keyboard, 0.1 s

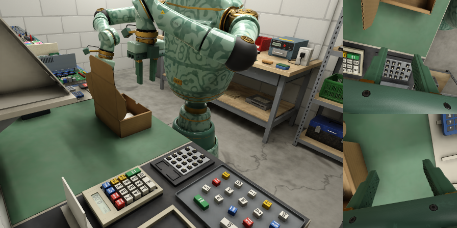R -308 404 1015, -23 95 -20, -65 0 76, 70. L -68 264 728, -1 100 1, 75 0 66, 40. Base. Camera 504, 3 47 88, 100 -5 0

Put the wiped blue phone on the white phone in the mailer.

R> a18 f3 w11
